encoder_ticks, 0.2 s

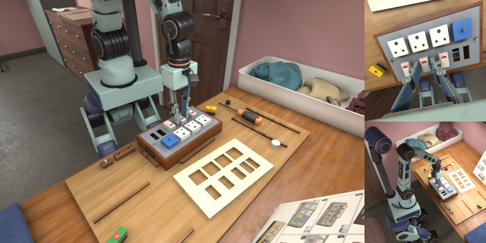R joints -9 7 8 135 -2 38 10, 337 90 872, 0 0 -100, 13 -99 0, 28. Torso joints 281. Base. Camera 802 -225 1278, -65 45 -61, 58 82 -1
1945,2133,2135,3585,2030,2475,2164,28,281,0,0,2048

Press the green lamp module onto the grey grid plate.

1960,2104,2124,3559,2039,2530,2162,33,281,0,0,2048
